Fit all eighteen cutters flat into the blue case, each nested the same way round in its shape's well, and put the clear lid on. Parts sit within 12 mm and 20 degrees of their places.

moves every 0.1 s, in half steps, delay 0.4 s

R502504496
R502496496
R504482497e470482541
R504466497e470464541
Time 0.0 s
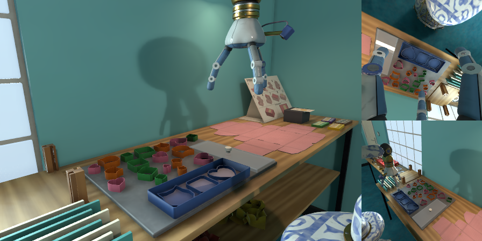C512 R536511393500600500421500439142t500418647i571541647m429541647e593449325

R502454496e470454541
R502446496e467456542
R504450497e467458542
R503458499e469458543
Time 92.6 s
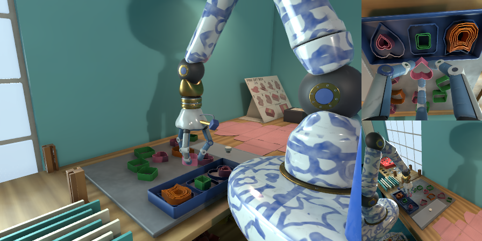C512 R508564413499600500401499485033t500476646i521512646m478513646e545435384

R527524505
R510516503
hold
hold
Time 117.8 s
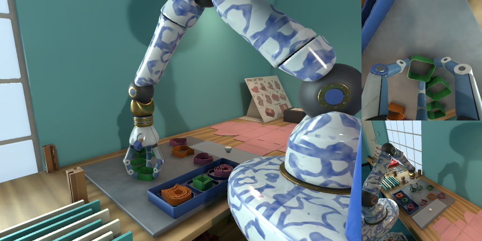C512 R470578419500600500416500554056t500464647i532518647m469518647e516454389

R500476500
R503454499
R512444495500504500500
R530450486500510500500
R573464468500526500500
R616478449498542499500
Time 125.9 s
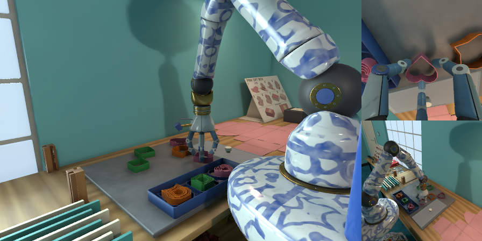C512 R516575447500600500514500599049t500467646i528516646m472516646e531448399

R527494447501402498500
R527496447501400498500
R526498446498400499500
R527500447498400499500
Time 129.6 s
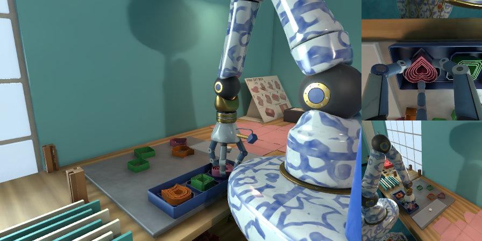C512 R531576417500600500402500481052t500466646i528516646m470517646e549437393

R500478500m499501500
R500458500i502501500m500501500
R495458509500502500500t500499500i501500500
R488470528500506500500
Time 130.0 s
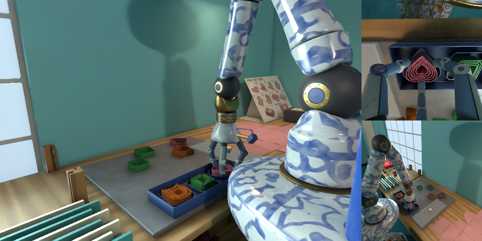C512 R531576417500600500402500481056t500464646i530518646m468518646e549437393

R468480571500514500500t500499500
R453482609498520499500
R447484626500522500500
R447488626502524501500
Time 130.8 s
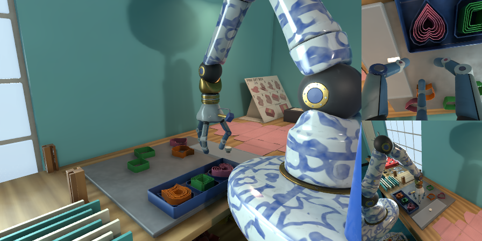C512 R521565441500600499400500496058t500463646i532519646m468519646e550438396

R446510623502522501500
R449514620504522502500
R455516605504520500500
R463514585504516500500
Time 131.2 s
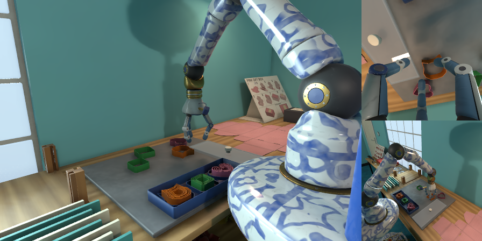C512 R509565467500600499401500514058t500463646i532519646m468519646e541449409

R474516554504510502500
R488518528504506502500
R495514509
hold
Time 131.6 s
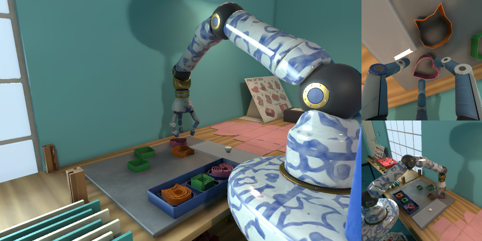C512 R499568490501600499404501529058t500463646i532519646m468519646e533469423

R500500500
hold
hold
hold
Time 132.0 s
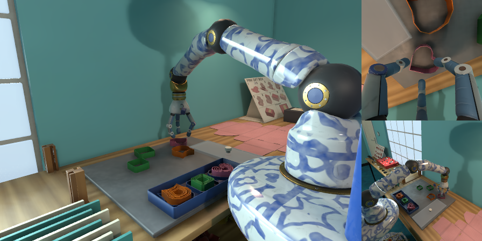C512 R497571495500600500405500533058t500463646i532519646m468519646e531478428

R500506500t500494500i505503500m495503500
R501514498
R501522498
R500526500
R500528500
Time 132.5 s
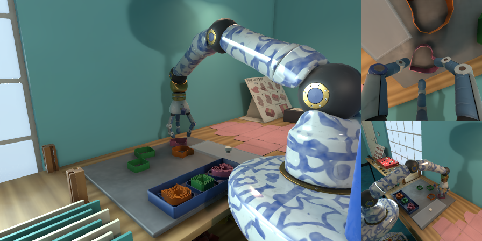C512 R497571496500600501405500533059t500463646i532519646m467519646e531478428

R500526500
R500516500
hold
hold
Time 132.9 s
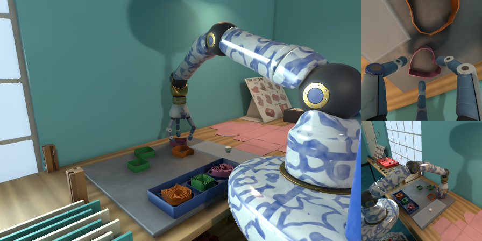C512 R497576495500600500405500533069t500457646i537521646m463522646e531480428

hold
Rt500505500i496498500m504498500
hold
Rt500505500i496497500m504498500
Rt500504500i496497500m504497500
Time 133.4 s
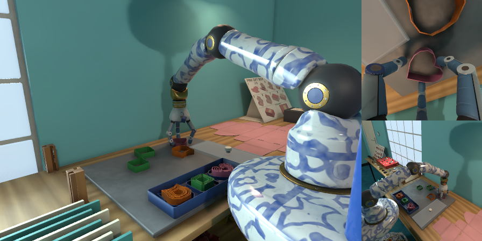C512 R497578495500600500405500533069t500457646i537521646m463522646e531482429

Rt500501500i499499500m501499500
Rt500503499i495497499m505497499
Rt500507499i491495498m509495498
Rt500508498i490494497m510495497
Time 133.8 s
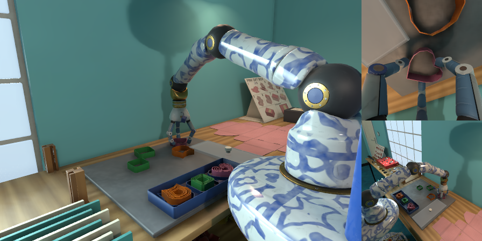C512 R497578495500600501405500533061t500462646i533519646m466520646e531481429

hold
Rm508495498
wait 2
R500476500
R501454498500502500500
R504446488500506500500
R512452472498516499500
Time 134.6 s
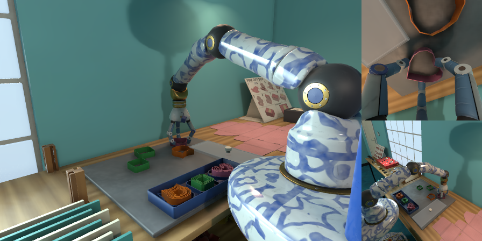C512 R497578495500600500405500533056t500464646i532518646m468518646e531481429

R531464431497540501500
R548476390499562502500
R556482374500572500500
R556486374498572499500
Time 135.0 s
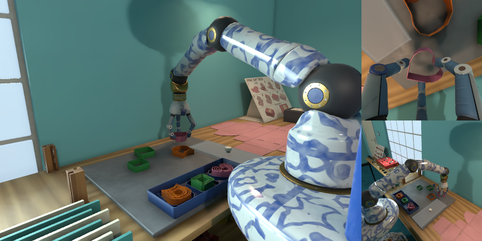C512 R497570494500600501407500536056t500464646i532518646m468518646e531477427

R554492377496572498500
R554498377496570498500
R554504377496570498500e512450423
R554506377498572499500
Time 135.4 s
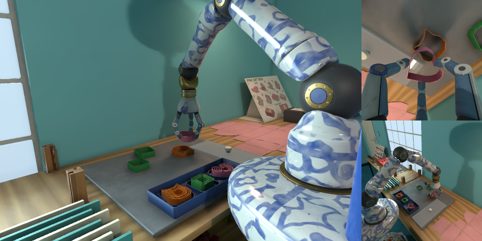C512 R506565475499600501426499568056t500464646i531518646m468518646e534456413

R554510377498572499500
R552514381496568498500i492494498m509497498
R546516398496560498500
R536514417498548499500
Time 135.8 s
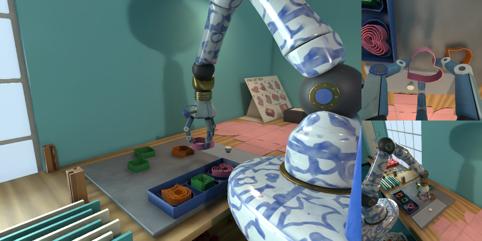C512 R519565446499600501476499597056t500464646i531518646m468518646e538442396

R523520447498530499500
R512524472498516499500
R505518491
hold
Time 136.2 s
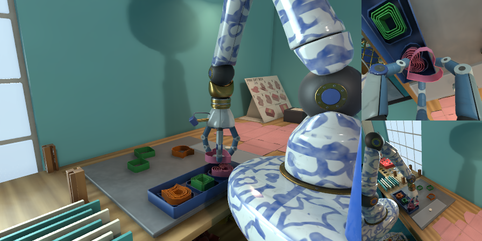C512 R529567422500600501523499597056t500464646i532518646m469519646e544435383

hold
hold
hold
hold
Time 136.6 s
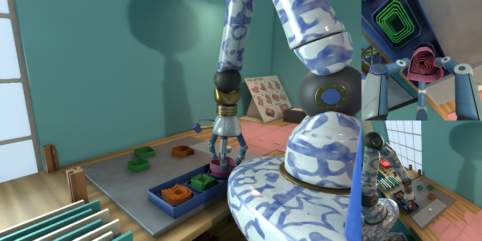C512 R532571417500600500534500594056t500464646i532518646m469519646e543435382

R499498502500504500500
R498496504500506500500
hold
R502500501
R502508501m507495498
R500516500
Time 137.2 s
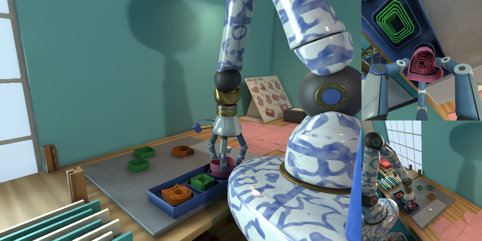C512 R532571417500600500534500594056t500464646i532518646m469519646e543435382

R500518500500498500500
R501514498
R501512498
R500512500
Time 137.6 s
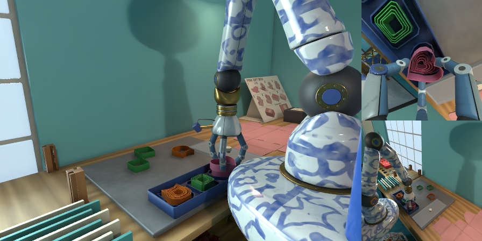C512 R532571417500600500536500593056t500464646i532518646m469518646e543435383

R500510500
R500506500
R500504500
hold
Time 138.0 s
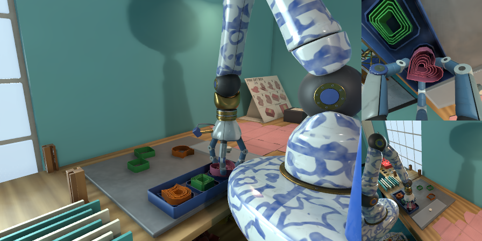C512 R532575417500600500535500594056t500464646i532518646m469518646e541437386

hold
Rt500505499i493496498m506498499
Rt500502500i498499500m502499500
Rt500499500i501500500m499500500
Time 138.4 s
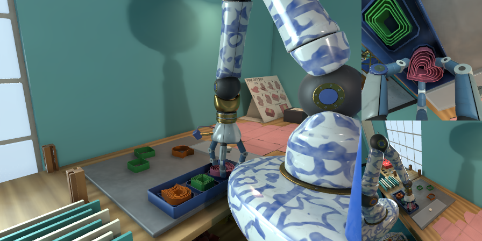C512 R532576417500600500535500594056t500464646i532518646m469518646e540438387

Rt500499500i501501500m499501500
Rt500498500i502501500m499501500
hold
R500496500
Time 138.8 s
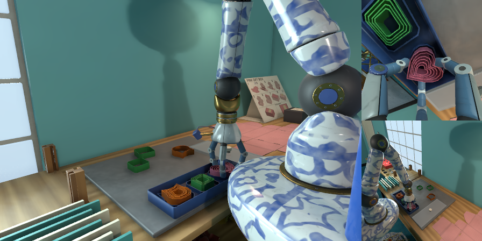C512 R532576417500600500535500594057t500464646i532518646m468518646e540438387

R500478500
R497458501500498500500
R490458502500496500500m499501500
R471470508500490500500
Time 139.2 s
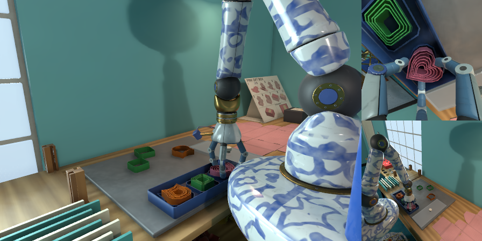C512 R532576417500600500535500594061t500461647i533519646m467519646e540438387

R426478522498476499500t500499500
R381480535498462499500
R363484540500456500500
R365490539502454501500
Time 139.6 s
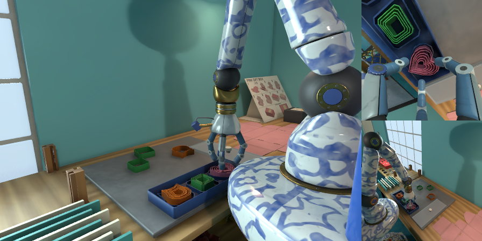C512 R531570417500600500534500594061t500461647i534519646m467519646e544435381

R368496538501456503500
R366502537499456502500
R365508539501456503500
R370514539501458503500e432564528
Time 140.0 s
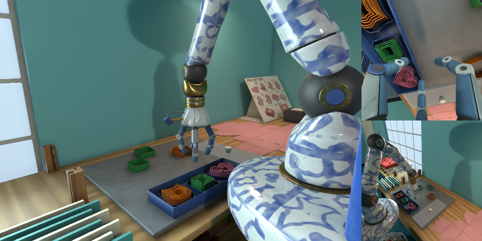C512 R506565425501600500506500600062t500461646i534519646m466520646e535438381

R386516534501462503500
R408516525501470503500
R443516518501482503500
R470518510501490503500
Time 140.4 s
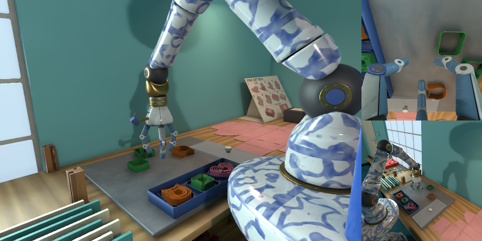C512 R481566431501600500478501597062t500460646i534519646m466520646e521448386

R489512503
hold
R502500501
hold
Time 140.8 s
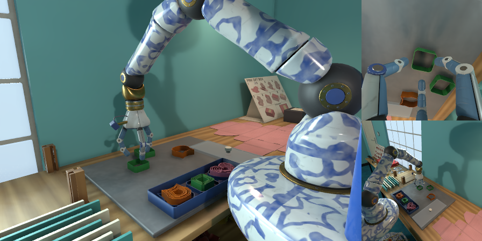C512 R461570437501600500457501590062t500460646i534519646m466520646e511460391

R500502500t500497500i503502500m497502500
R498506499t500493500i506504500m494504500
R496512500
R496520500m496502500
R498524499
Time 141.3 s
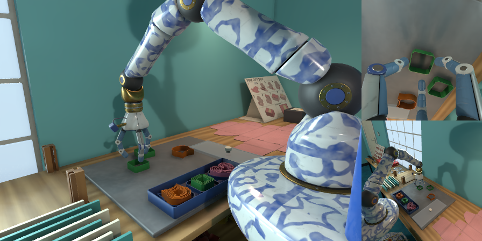C512 R460571437500600500455500590062t500460646i534519646m466520646e510462392

R500526500
R500526500
R500518500
hold
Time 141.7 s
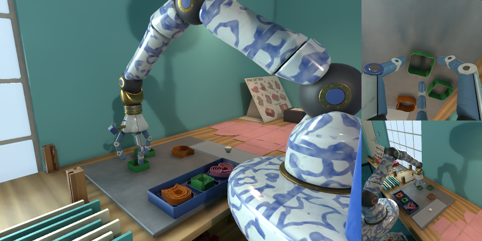C512 R459573437501600500456500590075t500454646i539523646m461523646e509463393

hold
hold
Rt500505500i496498500m504498500
hold
